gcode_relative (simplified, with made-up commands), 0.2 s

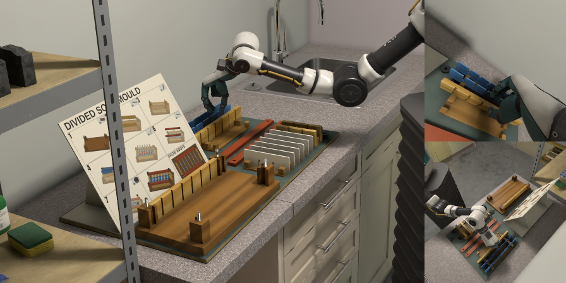R 601 -422 110, 0 0 -100, 80 -60 -1, 21, tips 15 29 124, 23 64 125, 6 65 125, -10 40 66, -21 39 60. Base. Camera 679 1495 815, -3 -92 -39, -100 5 -6

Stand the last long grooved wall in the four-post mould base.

G91 G1 X0.3 Y-4.5 Z-12.1 A0.0 B0.1 C1.4 S20.6
